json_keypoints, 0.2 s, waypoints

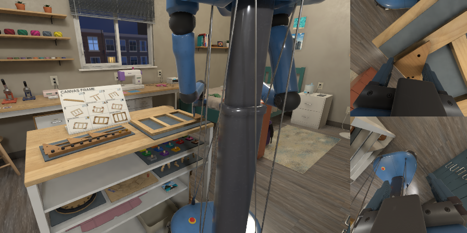R 235 -205 115, 0 0 -100, 0 -100 0, 94. L 473 22 51, 0 0 -100, 25 97 0, 71. Base. Camera -805 353 472, 94 -11 -31, -12 -99 -1
{"right": {"points": [235.2, -204.6, 234.8, 235.2, -148.0, 114.7, 234.8, -261.5, 114.8]}, "left": {"points": [472.6, 22.5, 171.3, 484.2, 66.0, 51.1, 461.1, -21.8, 51.5]}, "base": [0.0, 0.0, 0.000]}

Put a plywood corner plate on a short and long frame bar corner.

{"right": {"points": [235.3, -205.0, 234.9, 235.4, -148.3, 114.9, 234.9, -261.8, 114.9]}, "left": {"points": [471.7, 23.0, 157.1, 485.0, 71.6, 37.1, 460.4, -26.2, 37.1]}, "base": [-0.1, -0.1, 0.000]}
